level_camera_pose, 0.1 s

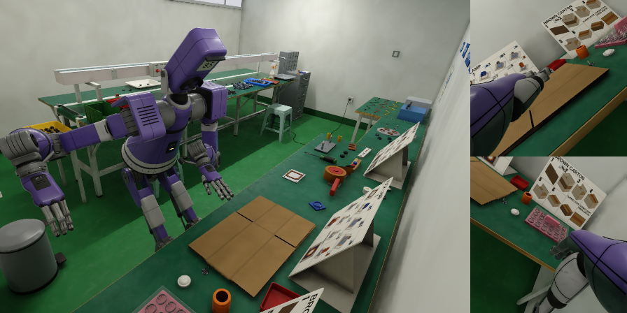R -456 541 585, 0 100 0, 78 0 -63, 96, tips 15 -12 123, 21 106 124, 4 106 125, -13 107 122. L -41 659 881, 17 94 -31, -58 35 74, 30, tips 55 -103 75, 27 -143 97, 5 -153 102, -18 -145 97. Base. Camera 1522, 4 46 89, 100 -8 0
R386635396500600500578500437096t500500500i500500500m500500500r500500500 L490665470517594469442535574030t500500500i500500500m500500500r500500500 B500500500

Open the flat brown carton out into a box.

L491665475521594472440535572030t501500500
